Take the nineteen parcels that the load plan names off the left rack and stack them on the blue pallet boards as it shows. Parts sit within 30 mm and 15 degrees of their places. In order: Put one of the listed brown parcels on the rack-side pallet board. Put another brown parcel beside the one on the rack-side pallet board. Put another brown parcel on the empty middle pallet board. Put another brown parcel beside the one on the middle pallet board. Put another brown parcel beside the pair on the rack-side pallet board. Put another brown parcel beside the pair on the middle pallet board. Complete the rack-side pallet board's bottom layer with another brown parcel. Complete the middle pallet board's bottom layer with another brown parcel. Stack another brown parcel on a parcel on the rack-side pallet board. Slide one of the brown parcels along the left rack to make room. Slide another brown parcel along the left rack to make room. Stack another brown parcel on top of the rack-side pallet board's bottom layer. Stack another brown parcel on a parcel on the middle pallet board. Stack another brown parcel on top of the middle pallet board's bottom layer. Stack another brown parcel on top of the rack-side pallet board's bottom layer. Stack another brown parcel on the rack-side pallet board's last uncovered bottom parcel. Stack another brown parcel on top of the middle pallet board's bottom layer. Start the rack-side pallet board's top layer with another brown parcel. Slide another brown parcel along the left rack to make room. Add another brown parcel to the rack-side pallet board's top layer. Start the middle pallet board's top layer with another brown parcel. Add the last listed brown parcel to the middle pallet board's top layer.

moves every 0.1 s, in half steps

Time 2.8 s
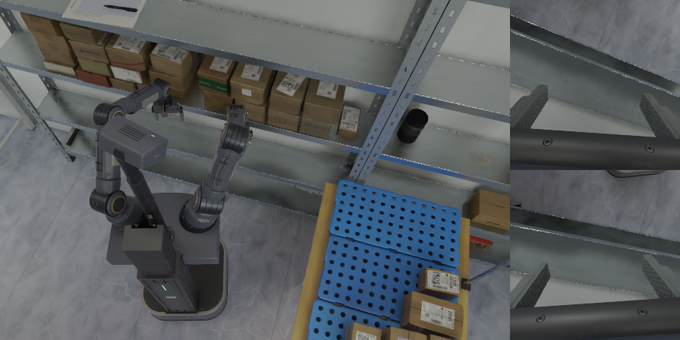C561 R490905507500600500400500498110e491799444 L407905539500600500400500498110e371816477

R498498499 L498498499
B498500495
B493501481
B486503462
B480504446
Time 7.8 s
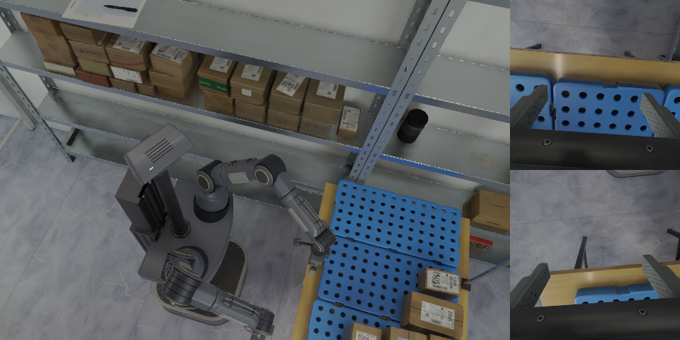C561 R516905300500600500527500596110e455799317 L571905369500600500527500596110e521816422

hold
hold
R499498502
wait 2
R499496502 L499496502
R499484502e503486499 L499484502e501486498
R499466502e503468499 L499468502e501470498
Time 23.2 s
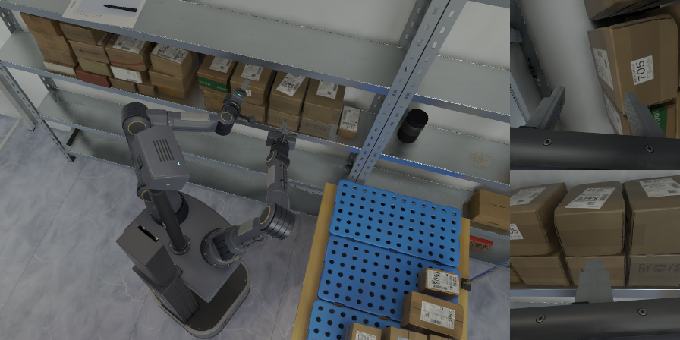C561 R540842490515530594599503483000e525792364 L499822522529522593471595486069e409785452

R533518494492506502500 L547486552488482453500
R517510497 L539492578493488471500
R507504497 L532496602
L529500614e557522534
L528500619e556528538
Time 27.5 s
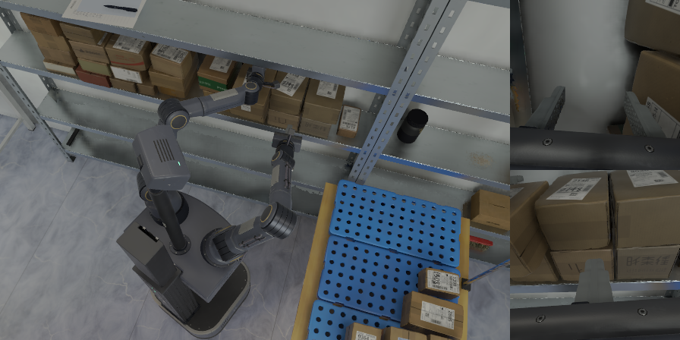C561 R545844489517534592598503480000e526792364 L519821557526522594494598479069e435795465

R497498501 L483498479503504509460
R499496502 L467498453507510522460
R497494501500498500500 L447496425512516535460
R498494503 L432498408516520545500
R499494504502498501500 L425498398517522550460
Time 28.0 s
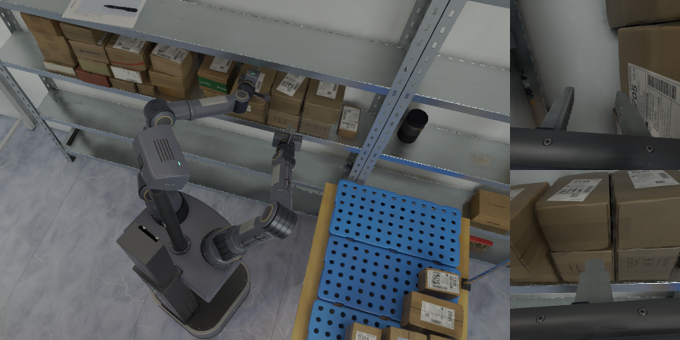C561 R545844490517534593598503481000e526792365 L511821546530521593475596487048e422788458

R498494506502498501500 L425500398517522550460
R499494504501498503500 L426500396517522550500
R497494505 L428502397517524553500
R487492508500498500500 L428508410518524556500
R474492514500496500500 L434520430518524556500
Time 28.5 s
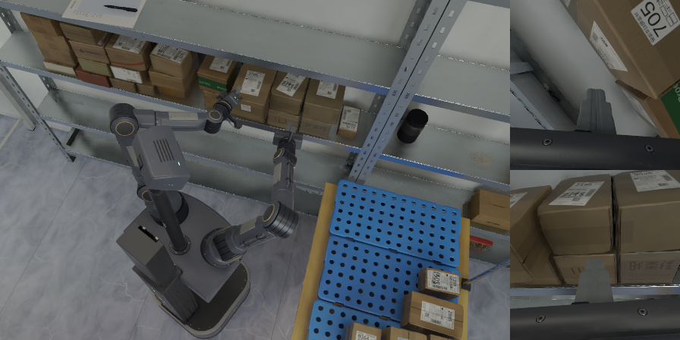C561 R544842492515534593598505483000e527793366 L491821518540522589432572513000e394785450

R449492521501496503500 L443540466519524557500
R429494526501496503500 L454556493520526560500
R416490530502496501500 L456564511520528562500
R418490528502496501500 L458562512520528560500
R429492522501496503500 L464552507517522550500
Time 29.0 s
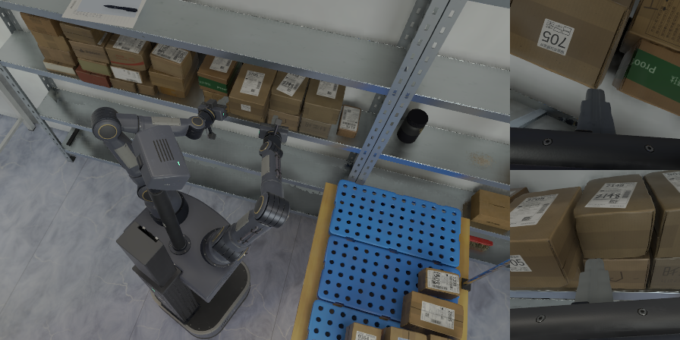C561 R528841499510533594599507487000e520789373 L479835516547530583412525541000e381788448

R450494517501496503500 L475536505511516537500
R473496508 L487520501506508519500
L496506499503502507500
hold
hold
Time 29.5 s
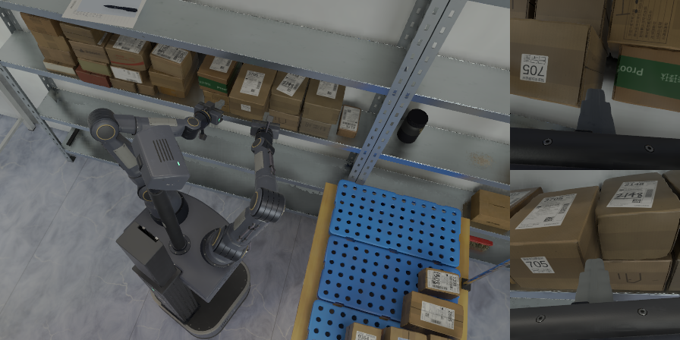C561 R521840502509533594599508488000e518788375 L475840516548534581413507548000e379788448

hold
hold
R507498515500498500500 L505498513
R515498532 L512498528500498500500
R519500550500498500500 L517500546
R518498556 L519500554500498500500
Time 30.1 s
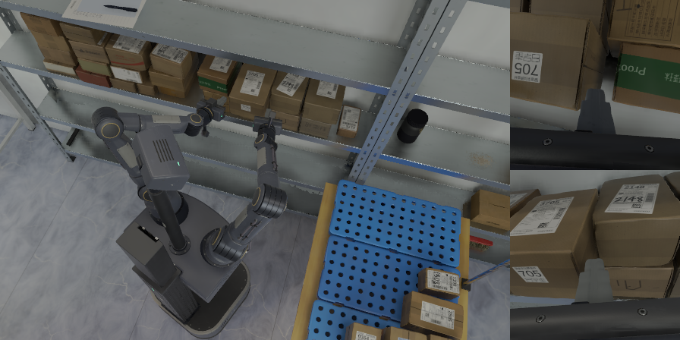C561 R524840508507533594599508489000e520789381 L478840522547534582412507547000e384787449

R515498556 L517498560
R514498551 L517498560
R511498541 L517498560
R509498533 L519498554
R494496523 L520498531
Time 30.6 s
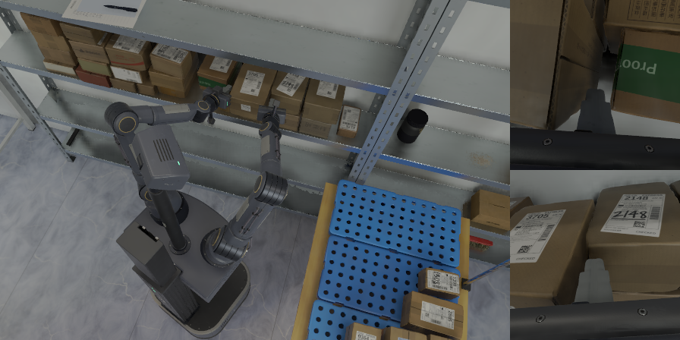C561 R527840520507533594599508490000e521792392 L483840538546534582412507547000e395786453

R481496516 L522498510
R472498510 L523496494
R470498508 L525496488e526498498
R467498509 L530498484
R462498510 L534496479
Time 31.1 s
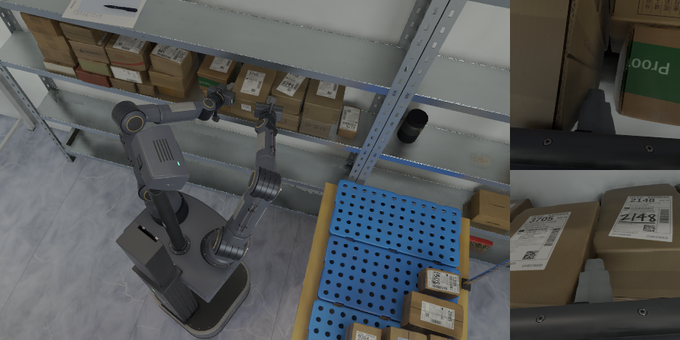C561 R525840523510533594599507487000e516791395 L486840540544534583411507545000e401785454

R459498511 L534496479
hold
hold
hold
R457498509 L536496476
R454496510 L537496474
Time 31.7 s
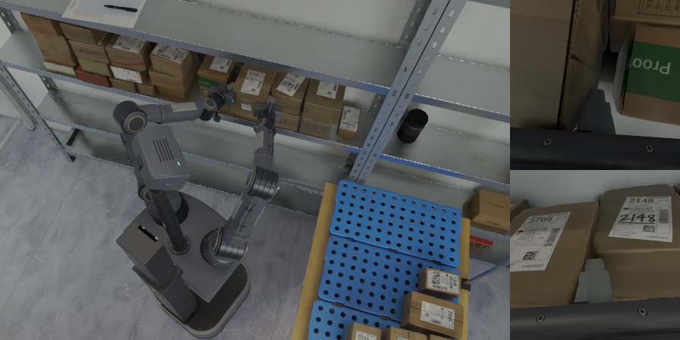C561 R525840523512533594599507485000e514791396 L486840540542534584410506543000e402785454

R453492509 L538490473
R452486506 L536484469
R444478493 L529476457
R435472475 L519472440
R421476453 L503476417
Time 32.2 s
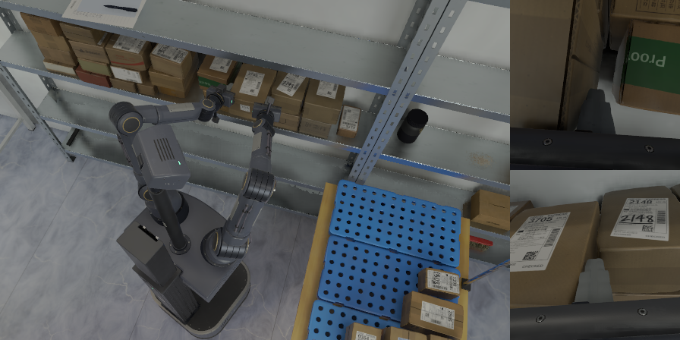C561 R523837519512534593599507485000e510788392 L484838536542535584410506542000e398785453

R410484436 L493482401
R409488423 L492486388
R414490417e483486423 L498486380
R420490411e486490415 L503488376
R423490411 L505490375
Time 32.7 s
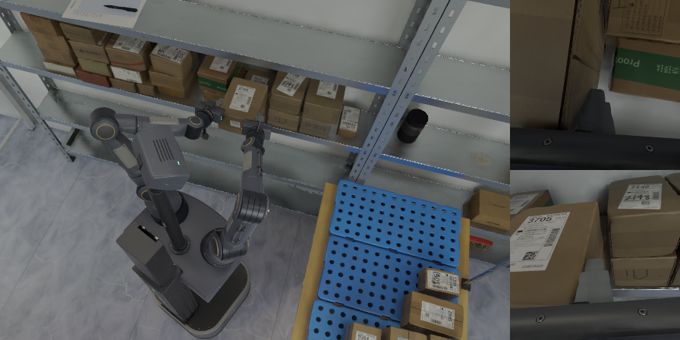C561 R513836496512534593599507484000e505784372 L475836513541535584409506542000e380788448

R428488424 L510490390
R435488446 L517490412
R442490475 L525492442
hold
hold
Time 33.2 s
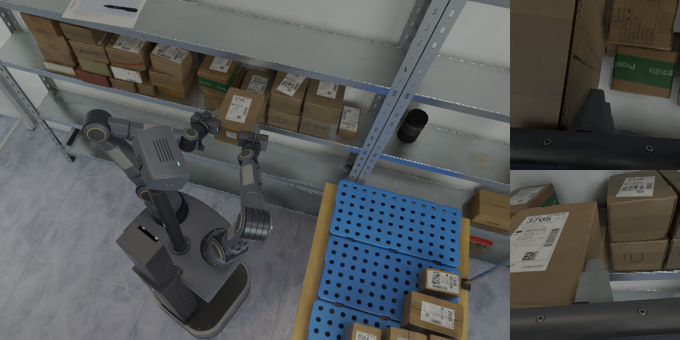C561 R510837485513534593598507484000e507785359 L472836502541535584409506542000e374790448

hold
hold
B499500500
B491497500
B479492500
B469488500
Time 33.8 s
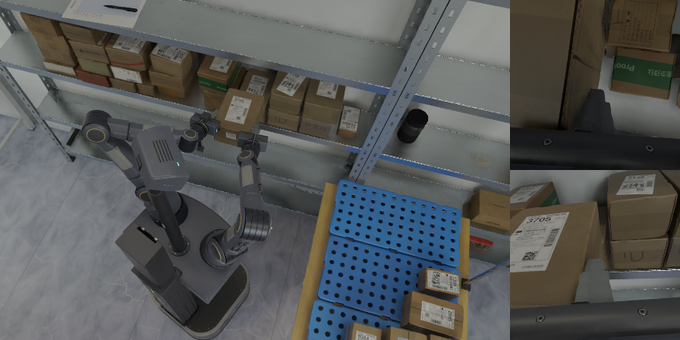C561 R509837483513535593598507484000e506785355 L471837500541535584409506542000e373790445

B470488500
L534488472 B481492500
hold
hold
hold
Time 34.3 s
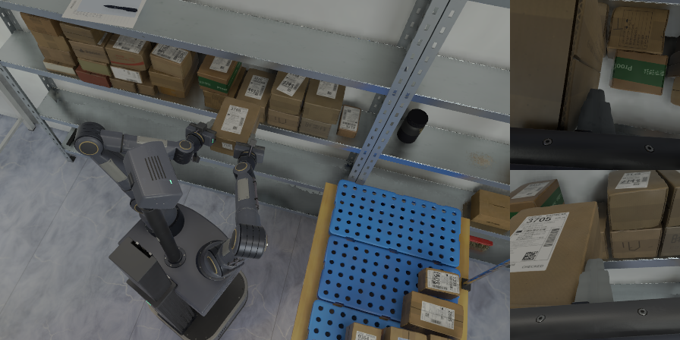C561 R507836472513534593598507484000e504785346 L468836488541535584409506542000e370790436

hold
hold
hold
hold
hold
hold
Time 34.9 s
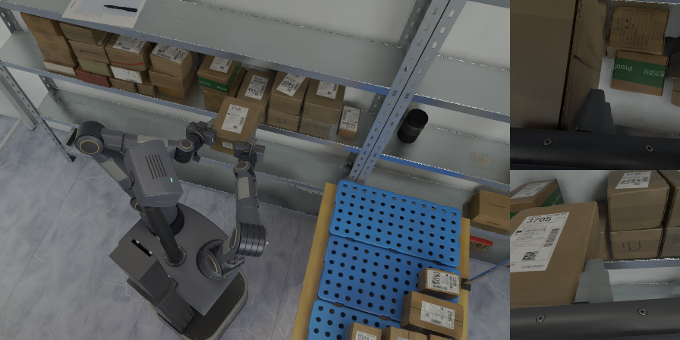C561 R507836473513534593598507484000e504785347 L468836490541535584409506542000e370790436

hold
B501500499
B503497492
B507493480
B511489466
B516485454
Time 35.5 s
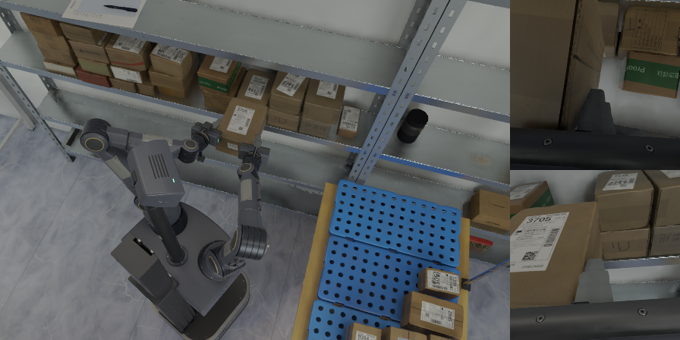C561 R515836470517534592597507479000e506785344 L477836488545535582412506546000e377790440

B520481443
B523478434
B524475426
B525473421
B526473421
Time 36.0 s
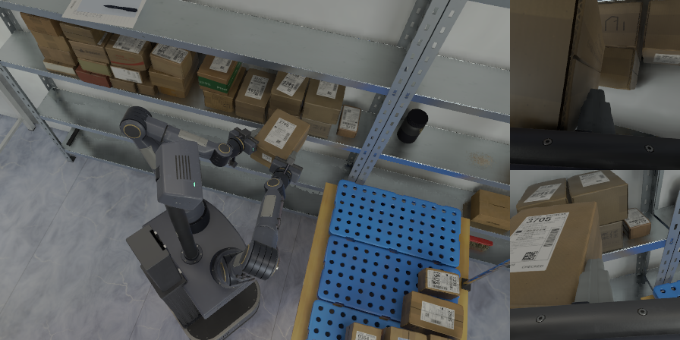C561 R551837450539534586590507456000e512785329 L519836476563535569425506566000e410790453

B527472419
B526473421
B524475426
B523477432
B519481443
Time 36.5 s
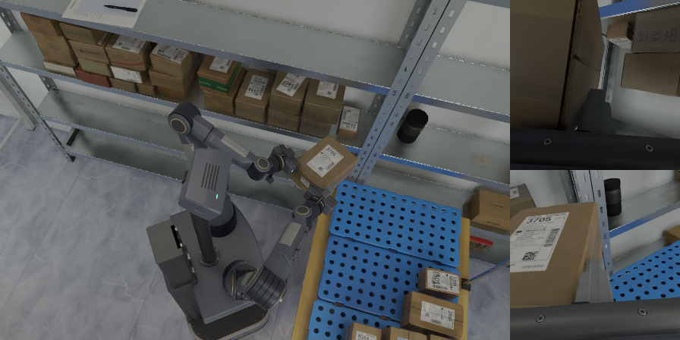C561 R585837416560534572575508434000e515785311 L561836451579535550445506584000e449790458

B516484451
B512488463
B508492477
B504497489
hold
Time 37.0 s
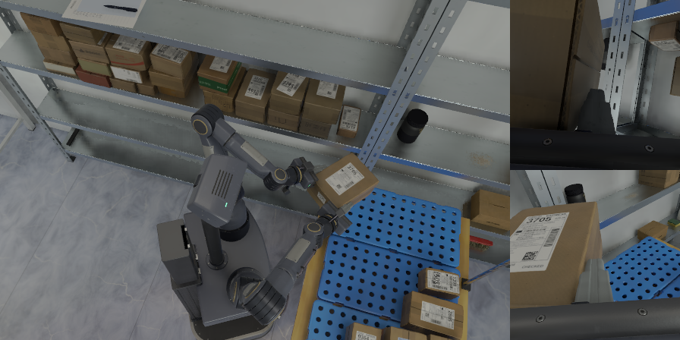C561 R596837399568534565566508426000e514785303 L577836436585535540456506589000e466790457

hold
hold
hold
hold
hold
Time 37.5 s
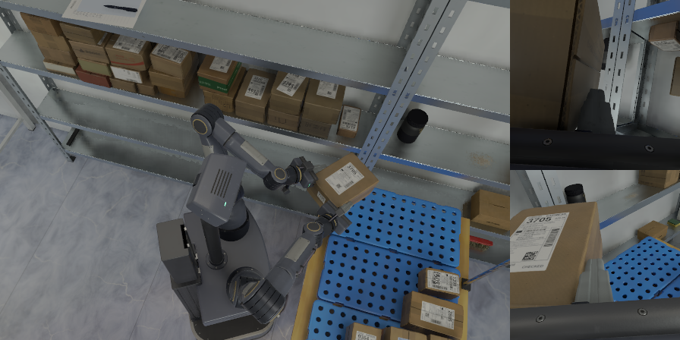C561 R596836400568534565566507426000e514785303 L576836437585535540456506589000e466790457

hold
R478502539501490498500 L521504469499518494500
R492518540501496498500 L540520477499522494500
R507540546503502499500 L561540486499528494500
R518554551503508499500 L576552489501532496500
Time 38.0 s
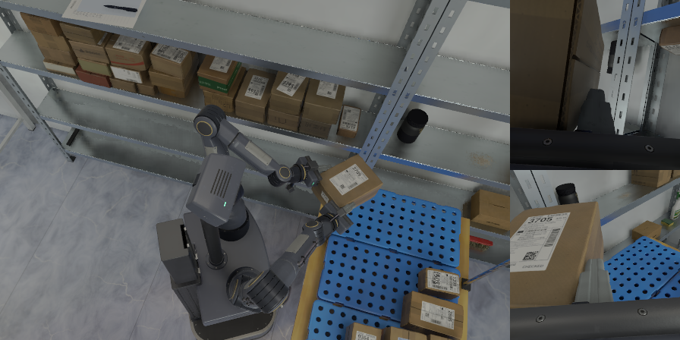C561 R600841401572533561563507423000e517784310 L582841439588534534461507592000e469789454

R524564553502510501500 L580560489499532497500
R524564553500510500500 L578560488499532497500
R527564552500510500500 L578562485499534497500
R529566554500510500500e547518608 L579566484501534498500
R530564555503510499500e545526608 L577566483500532500500
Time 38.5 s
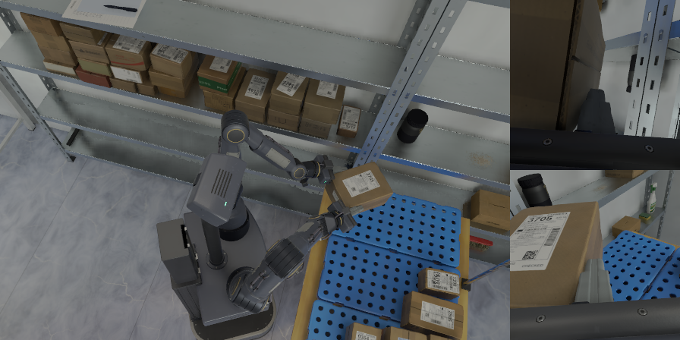C561 R613861406582534546547507412000e529785333 L604861447593534516481506598000e491786446

R532566556503512499500e546534607 L577568483498532499500
R535564558503512499500e555544593 L577568483498532499500
R535564558501512498500e558550586 L578568481498534499500
R536562556502512497500e551556586 L578564478499534497500
R538562558504512498500e543560590 L576564477498532496500
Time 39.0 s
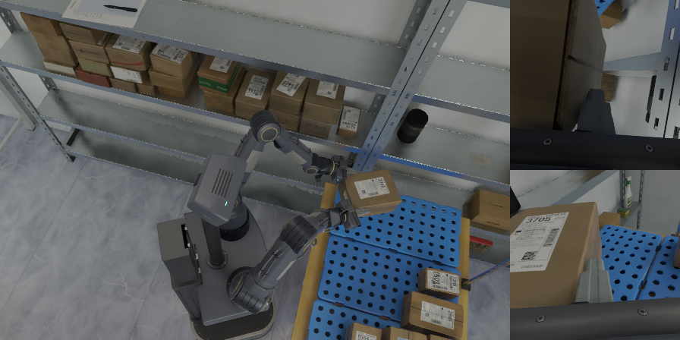C561 R626879412589535530530506405000e541796355 L623879454594534498500506600000e516797455

R538562558504512498500e535566587 L575562476497532498500e575578561
R540564559504514498500e533572586 L577562475497532498500
R540562559504512498500e531578579 L576562474497532498500
R543560558504512498500 L575562472497532498500
R544562559502514497500 L574564470497534498500
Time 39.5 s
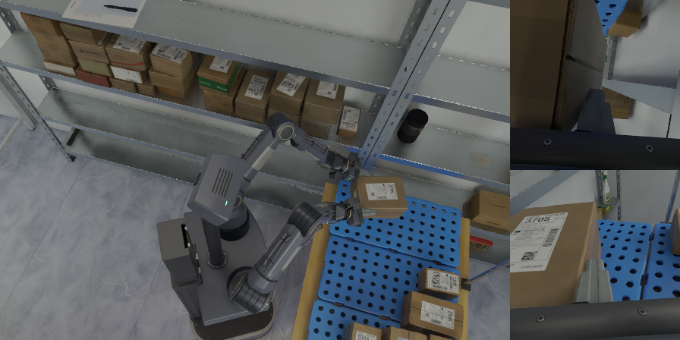C561 R637896417592535515514506401000e549813374 L641896459592535482517506598000e533818470

R544560559503514495500 L574562470497532498500
R544558559505514496500 L571562471495532497500
R546560556505514496500 L570562468495532497500
R543562554504510498500 L559566463496528499500
R539560546504504498500 L548564458496524499500
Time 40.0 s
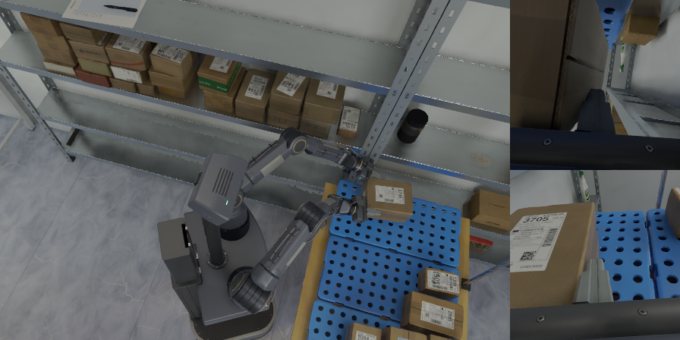C561 R650916425594535497495506400000e557836385 L661916465587535466534505594000e547844471

R528550541 L530558453
R518536537 L512546450
R511520537 L501532452
R507512536 L497528452
R503502534 L495520451
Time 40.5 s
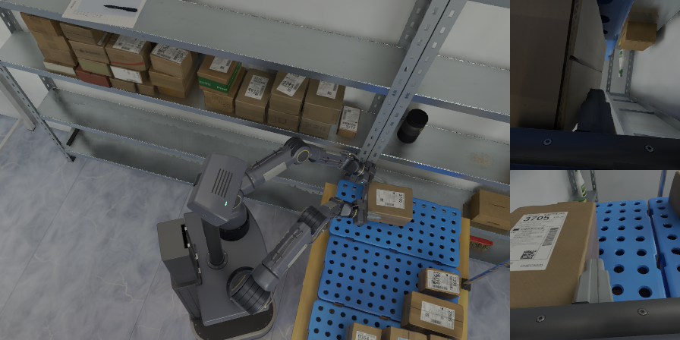C561 R653926425594535496493506400000e561849387 L665925465588536467534503594000e552857468

R503500534 L493516449
hold
hold
hold
R501490530503494502500 L492498441488522499500
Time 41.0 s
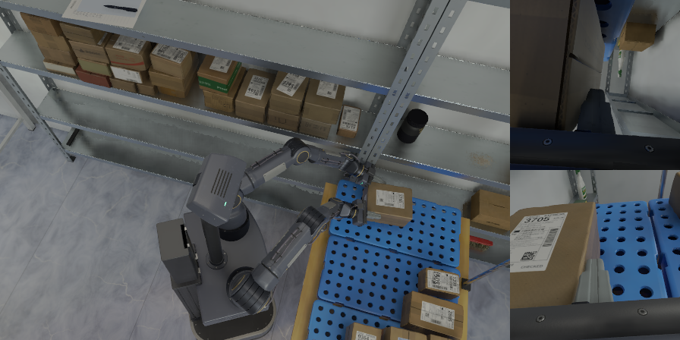C561 R653927425594533496493506400000e561851388 L665926466588535468533503594000e552859468

R499484526503496502500 L492494434
R498486518504498501500e494498505 L495492426488524499500
R498488513504498501500 L497494420489526498500
R499492516504498501500 L494500423
R501496523 L493506432
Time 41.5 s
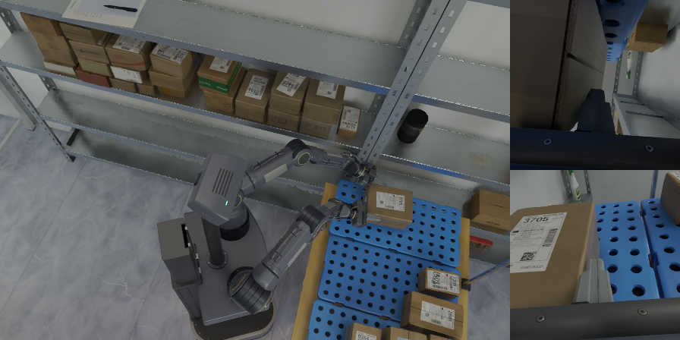C561 R652927422594533492489506401000e560849388 L665926462586535462539505592000e553860467

hold
hold
hold
R501496520 L492500448496510499500
R499496509 L492500458496506499500
R497494501 L494500469496504499500
